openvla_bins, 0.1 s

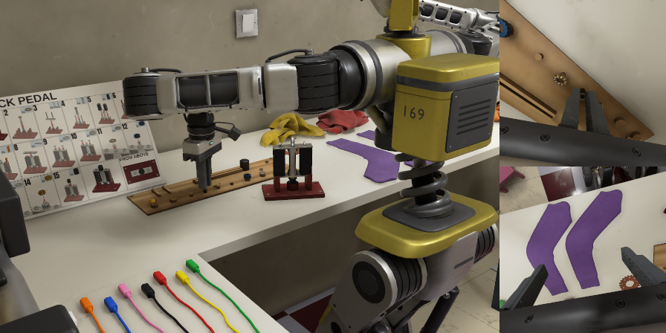R 391 -225 1389, 3 93 36, -82 22 -52, 110. L -113 40 1291, 3 93 36, -44 33 -84, 11. Base. Camera 1347, -3 -93 -36

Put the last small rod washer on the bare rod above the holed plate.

128 128 128 128 128 128 255 130 123 126 128 128 128 22 128 128 128
